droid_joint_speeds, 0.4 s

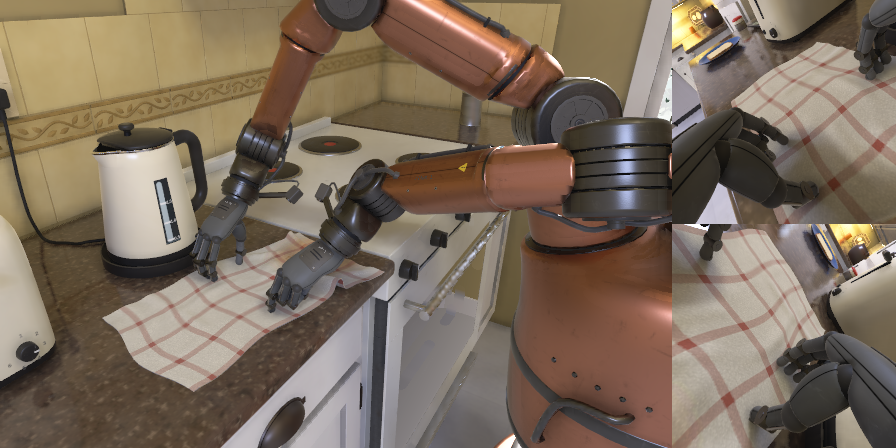R joints 61 36 -24 97 78 46 -141, 231 -623 927, 1 -6 -100, 100 -4 1, 49, tips 13 8 104, 18 70 106, 3 70 105, -10 69 103. L joints -49 103 51 61 -121 60 124, 249 -477 926, -8 -38 -92, -98 20 0, 32, tips 13 -8 104, 13 -70 106, 5 -36 62, -8 -34 55. Torso joints 204. Camera 740 -81 1353, -76 -48 -43, -53 85 0

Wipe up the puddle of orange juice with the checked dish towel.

[0.01, -0.02, 0.00, 0.03, 0.01, 0.00, -0.03, 0.97, 0.006, 0.066, -0.016, 0.000, -0.044, -0.007, 0.000, -0.030, -0.005, 0.000, -0.016, 0.000, 0.00, -0.02, -0.01, 0.07, -0.01, 0.03, 0.05, 1.00, 0.007, -0.068, -0.017, 0.008, 0.062, -0.016, 0.000, 0.000, -0.013, 0.000, 0.000, -0.008, 0.000]
